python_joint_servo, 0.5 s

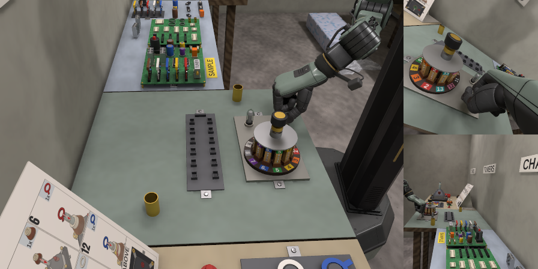R joints -68 -16 121 -35 -88 64, 307 263 27, 3 1 -100, 100 0 3, 0, tips 44 77 123, 27 51 77, 7 48 77, -14 45 71. Torso joints 670. Camera 454 967 572, 9 -74 -66, -99 -12 1
arm.servo_j([-1.183, -0.285, 2.109, -0.613, -1.532, 1.121])
arm.gripper.move(0.000)
arm.move_thumb(0.044, 0.077, 0.123)
arm.move_index(0.027, 0.051, 0.077)
arm.move_middle(0.007, 0.048, 0.077)
arm.move_ring(-0.014, 0.045, 0.071)
torso.move(0.670)

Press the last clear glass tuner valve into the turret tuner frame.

arm.servo_j([-1.177, -0.268, 2.194, -0.595, -1.632, 1.052])
arm.move_thumb(0.043, 0.078, 0.122)
arm.move_index(0.028, 0.050, 0.077)
arm.move_middle(0.007, 0.048, 0.078)
arm.move_ring(-0.013, 0.045, 0.071)
torso.move(0.669)
